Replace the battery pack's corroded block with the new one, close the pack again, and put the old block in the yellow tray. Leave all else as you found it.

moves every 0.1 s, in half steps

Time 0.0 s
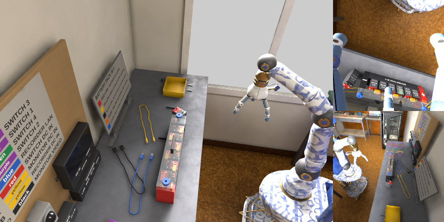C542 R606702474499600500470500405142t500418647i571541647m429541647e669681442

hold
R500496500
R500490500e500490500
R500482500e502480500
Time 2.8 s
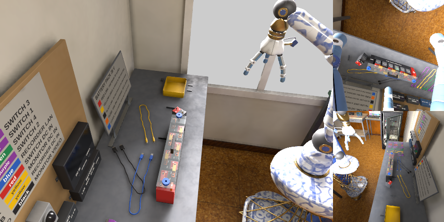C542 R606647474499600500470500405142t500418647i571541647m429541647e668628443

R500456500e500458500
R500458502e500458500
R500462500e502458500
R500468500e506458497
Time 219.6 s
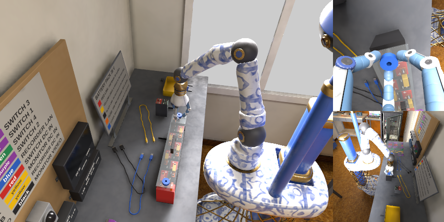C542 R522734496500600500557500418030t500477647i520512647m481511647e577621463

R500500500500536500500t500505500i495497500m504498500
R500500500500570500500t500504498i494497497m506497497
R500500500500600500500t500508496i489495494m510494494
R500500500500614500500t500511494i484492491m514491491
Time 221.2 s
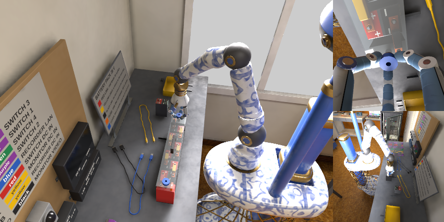C542 R522734496500600501447500585025t500479646i518510646m483509646e568620452

R498498498500616500500
R498498500500616502500
R496498501502616500500
R498498500502618500500t500512495i483497493m513488492
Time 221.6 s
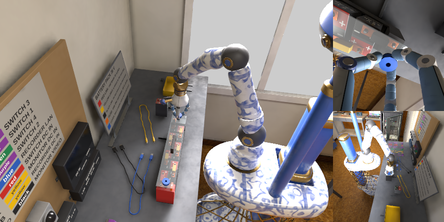C542 R522734496501600500530500596024t500480646i519503645m486515646e566620451

R498496500502618500500t500510496i485503495m509485493
R500496500502620500500t500511495i482504494m510481492
R500498500502612500500t500512494i479504492m510477490
R500500500500456500500i478506492m509475490
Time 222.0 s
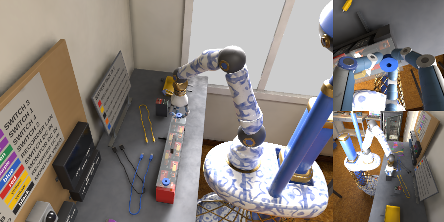C542 R521734496501600500585499553024t500481645i519503645m487517646e563621448

Ri478507492m508474490
hold
Ri484501493m516482489
hold
R502498500t500513494i484501493m517481488
hold
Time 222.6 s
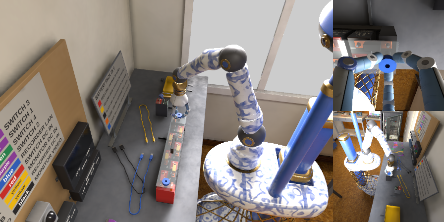C542 R521734496501600500561499579024t500481645i515508645m480512647e564621449

hold
R502500498
R500500500
hold
Ri484502494m518480488
hold
R502498498t500509496i490501496m514488492
R504498497502500500500t500503499i497500499m504496498
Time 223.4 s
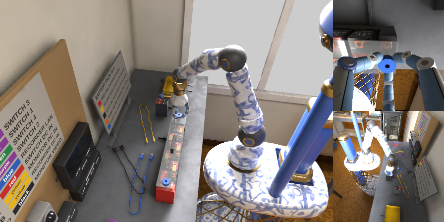C542 R521734496501600500561499579025t500481645i515508645m479512647e563621449

R505500495t500499500i501500500m499500500
Rt500499500i501501500m499500500
R504498497498500500500t500498500i501501499m498500500
R502496498t500498500i500502499m497501500
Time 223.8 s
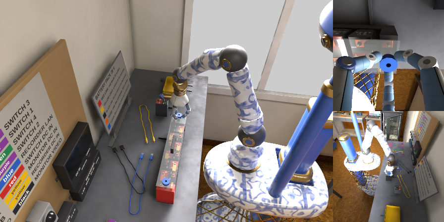C542 R521734496501600500561499579030t500478646i519509646m478513647e564620449

R502490500t500493500i505505499m495503500
R502474500t500488501i512509500m491505500
R495460507500490500500t500483500i518511500m488507499
R474458534498454500500t500482500i518510501m485508499
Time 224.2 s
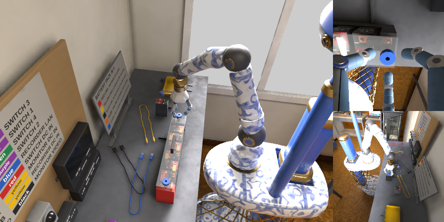C542 R521727497501600500555499584058t500464646i532519646m468518647e566619448

R453470560498420500500t500481500i516509501m484509500
R441486575500402500500t500483500i514508500m485509500
R439496577500394500500t500489500m491506500
R439502575500392500500i505503500
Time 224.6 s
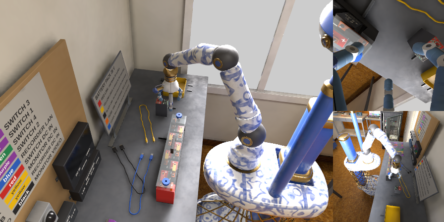C542 R508725513501600500484500599094t500445646i547527646m453528647e559625458

R439508577500392500500
R441516575500394500500
R443522572500394500500
R444528570498398502500
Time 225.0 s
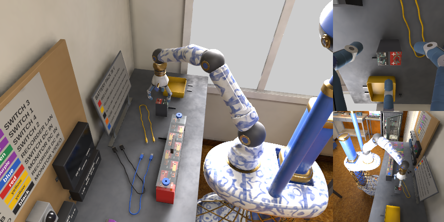C542 R495728529501600500418501557096t500444646i548528647m452528647e551638473

R449530565498406502500
R462532548500430502500
R479528527502460502500
R491516508502482502500
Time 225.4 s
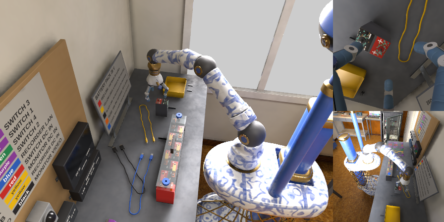C542 R488734538500600500401500517096t500444646i548528647m452528647e546652483

hold
R500500500
hold
Rt500493500i491495500m509494500
Rt500496501m509495500
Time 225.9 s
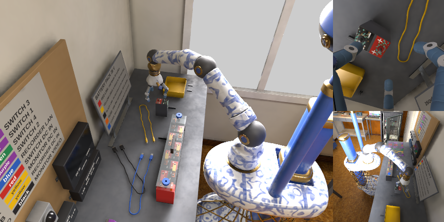C542 R488734538500600501401500516095t500443646i547527647m454527647e546652483

Rt500497501i492495500m508495500
Rt500498501i493496500m507496500
Rt500497501i493496501m507496501
Rt500496500i494496500m506496500
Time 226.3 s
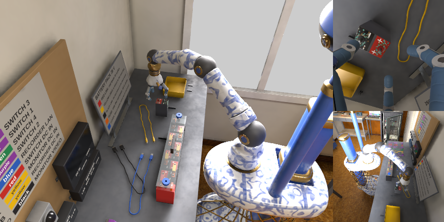C542 R488734538500600501401499516082t500438648i537521647m464521647e546652483

Rt500496500i494496500m506496500
Rt500495500i493496500m507496500
Ri493496500m507496500
Rt500496500i493496499m506496499
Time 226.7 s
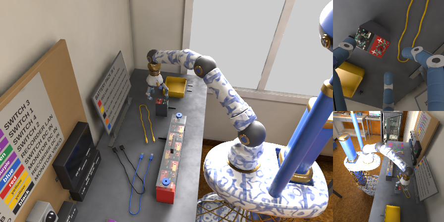C542 R488734538500600501401499516074t500432648i529517647m471517647e546652483

Rt500496500
Rt500496500i497499500
Rt500496500m501500500
R500504500t500491498
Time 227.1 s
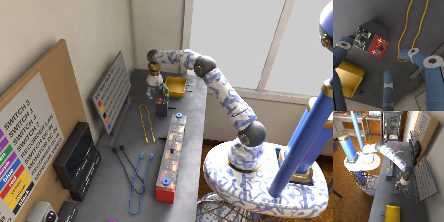C542 R488734538500600501401499516071t500427648i525514647m475514646e546652483

R503518504t500490498
R507534505498502498500t500491498
R507548503t500492498
R502554502500500500500t500492498
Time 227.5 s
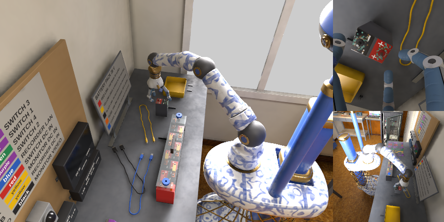C542 R489741538500600500401500517079t500416645i524514647m475515646e545655485

R500550500t500493498
R500536500
R502520500t500499499
hold
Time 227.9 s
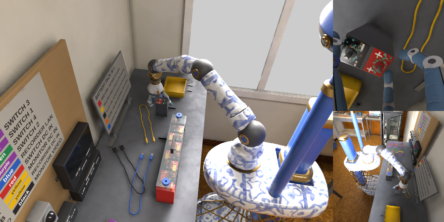C542 R489750538500600500401500517083t500409643i524514647m475515646e544658486

hold
hold
R500498500500500502500t500512504i497498500m502499500
R500498500501500504500t500518504i495497500m507496500
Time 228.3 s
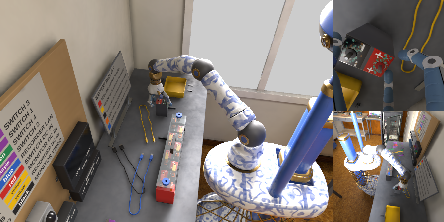C542 R490749538499600500401499517078t500415645i523514647m476514646e544657486

R500500500501500504500t500521503m509495500
Rt500508501i495497500m504498500
R502500500500500502500i499499500m504497500
R506500499t500519501i491494496m509493496
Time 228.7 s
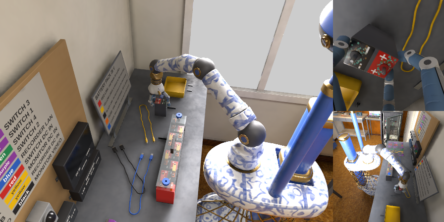C542 R490749538497600501401497517065t500425646i519512647m481512647e546656486

R508500498t500538499i475485484m525484484
R510500498t500550494i463477468m537476468
R508500498t500548493i464473465m536472464
R506498499t500547492i474471472m526471470
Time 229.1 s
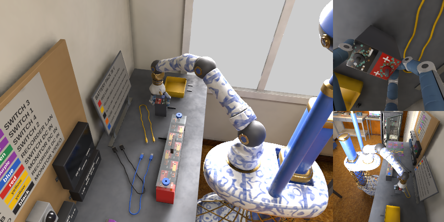C542 R491750538497600501401497516049t500435646i506515642m494515642e547654486

Rt500546493i477471475m524470473
Ri478471475m523470473
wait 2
Rt500546493i479470476m522470474
hold
R502496500
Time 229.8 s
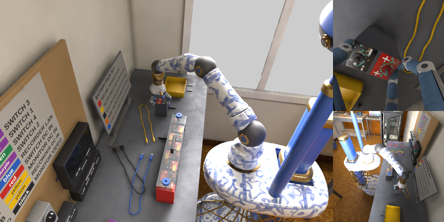C542 R492750538497600501401497517048t500435645i506514642m494514643e547654486

Rt500546493i480470476m521469474
hold
R500494498i481470477m520469475
hold
R500492500i482470478m519469476
R502478500
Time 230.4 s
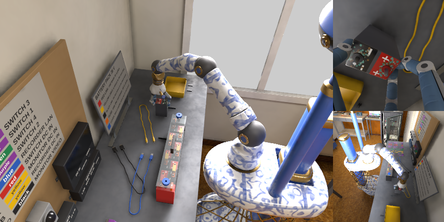C542 R492749538497600501401497517048t500434645i506514642m494514643e547654486

R502460500t500546493i483470478
R500454498i483469479m518469476
R500452500
R500468500i484469480m517469477
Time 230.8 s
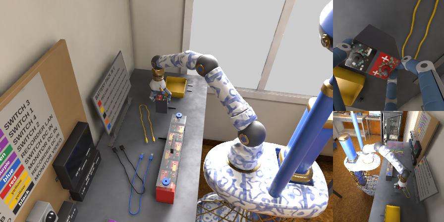C542 R492742538497600501401497517048t500433645i506513642m494513643e548651484

hold
Ri486469480m517469478
hold
R502494498500500498500
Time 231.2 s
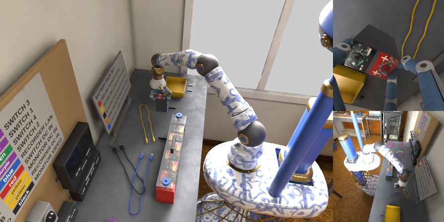C542 R492740538497600501401497517048t500433645i506512643m493512643e549650484

Rt500547494i487469481m516468478
B500497500
B500487499
R502496502 B500474499
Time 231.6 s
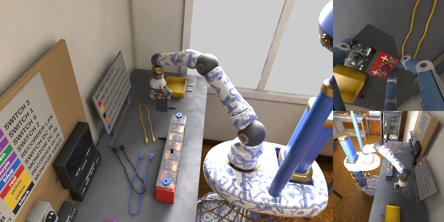C542 R492740539497600501401497517047t500432645i507512643m494512643e549650486

Rt500547494i488469481m515468478 B500466498
B500466498
B501473499
R499494496500500498500 B501486500
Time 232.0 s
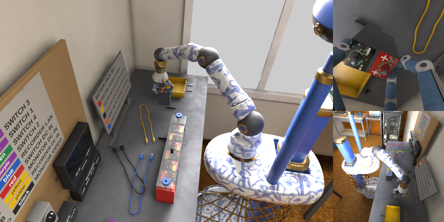C542 R495740555497600500402497517047t500432644i507511643m494511643e551650500

hold
hold
hold
hold
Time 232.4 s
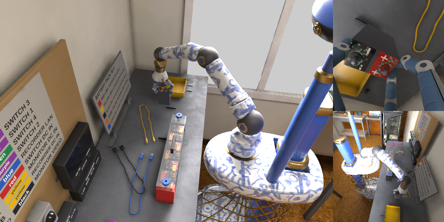C542 R495740555497600500402497517047t500432644i507511643m494511643e551650501

hold
hold
R509476506500478498500
R520458517500452498500
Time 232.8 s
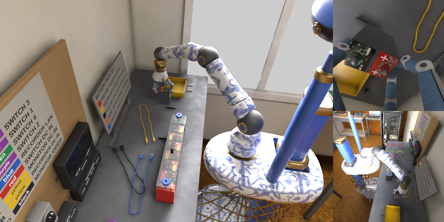C542 R495739556498600500401498511047t500432644i507511643m494511643e552650501

R539454535500424498500
R559466550497404496500
R573480563497394496500
R578490566498392498500m514469479
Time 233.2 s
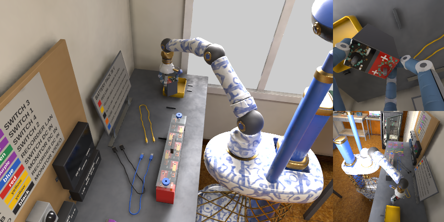C542 R507733566499600499415498447047t500432644i507511643m494511643e560651508

R578494566498392498500
R574496565498398500500
R559496552498420500500
R541496533500446500500
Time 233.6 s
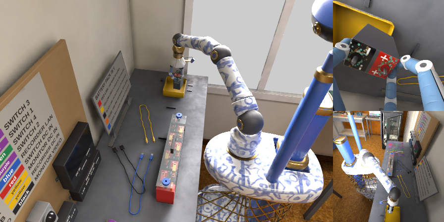C542 R522732580499600496471496404047t500432644i507511643m494511643e569657516

R519496515502472500500
hold
R500494500
hold
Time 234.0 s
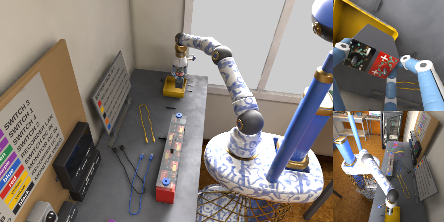C542 R525733582500600496484496401047t500432644i507511643m494511643e570658517

R498496500502500500500
R487502507504500499500
R476510511
R476528511
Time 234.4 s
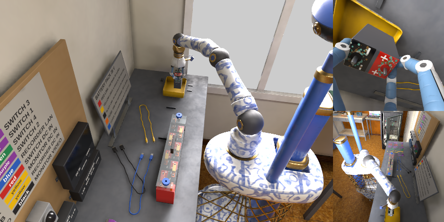C542 R521735583500600497484497401047t500432644i507511643m494511643e568661518

R483544507
R493548503
R498540500
R502530500
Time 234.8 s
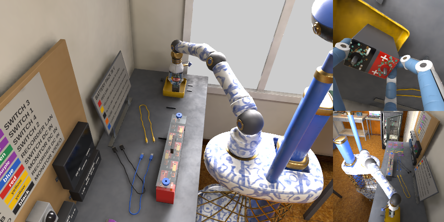C542 R520746584500600497484497401047t500432644i507511643m494511643e566667520

R502522500
hold
R500498498
Rt500547494i488470482
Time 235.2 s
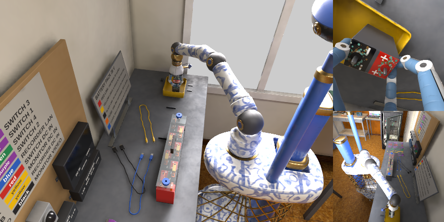C542 R520748584500600497483497401047t500431644i507511643m494511643e566668520

hold
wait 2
R500498500
R500502500
R500504500
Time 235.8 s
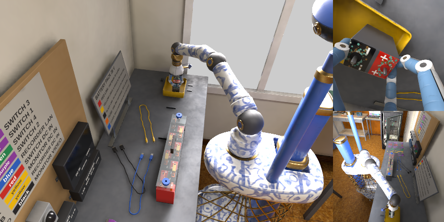C542 R520749584500600498483498401047t500431644i507510643m494511643e566668520

R500494498
Rt500547495m513470480
hold
hold
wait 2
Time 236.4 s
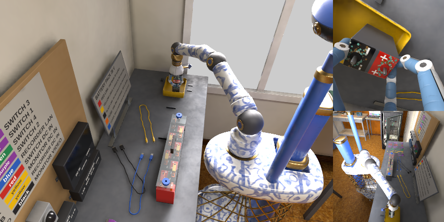C542 R520748584500600497483497401047t500431644i507510643m494510643e566668520

Rt500512502i502493496m499493495
Rt500490500i509505499m491505499
Ri510505498m490505498
Rt500490499i510505498m490505498
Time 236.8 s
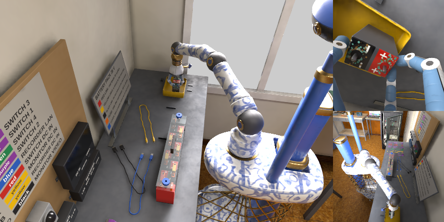C542 R520748584500600498483498401063t500422644i515514641m487514641e566668520

R500504500t500490498i511506499m489505498
Rt500496500i510503503m489503503
R500502500t500499502i506499505m493500505
Rt500500502i502497504m498497504
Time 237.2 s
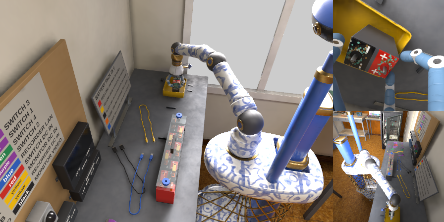C542 R520748584500600498483498401080t500416644i525517644m475517644e566668520

Rt500498501i500497503m500497503
Rt500495499m500498502
Rt500494499
Rt500495499m500499501
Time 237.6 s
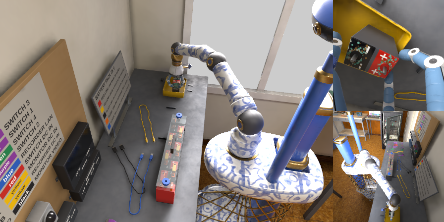C542 R520748584500600498483498401083t500410644i525515646m475515646e566668520

hold
hold
R500500500
R500502500
Rt500501500
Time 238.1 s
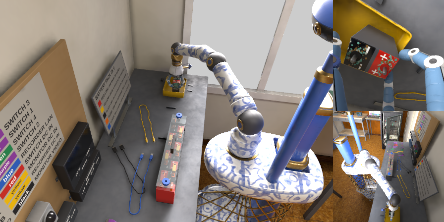C542 R520749584500600498483498401083t500409643i525515646m476514646e566668520

hold
hold
R500480500t500499499
R500458500
R501434496502500502500
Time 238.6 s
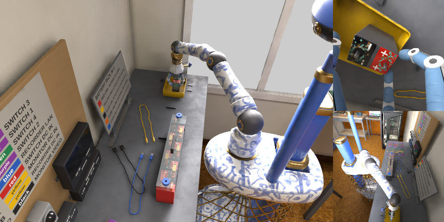C542 R520745584500600498483498401083t500409643i525515646m476514646e566667520

R506420489504500499500
R520420468
R533434447502500500500
R541448429
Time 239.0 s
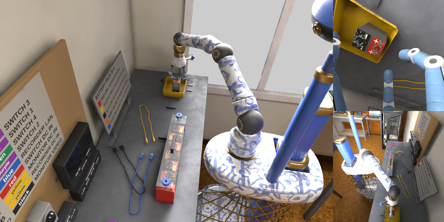C542 R524729578500600501483501401083t500409643i525515646m476514646e571650513

R544460420
R545468418
R547470418
R546470420
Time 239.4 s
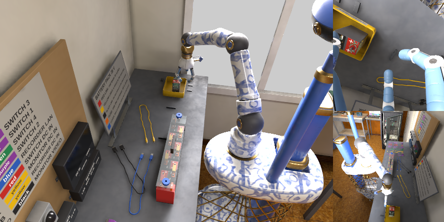C542 R533721560500600502484502401083t500409643i525515646m476514646e581632499

R541472425
R533478441
R523486461
R509494482
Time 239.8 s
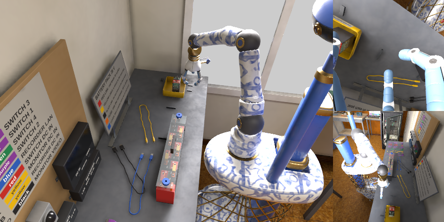C542 R541716548500600502484502401083t500409643i525515646m476514646e586623487

hold
R500500500498500500500
hold
hold
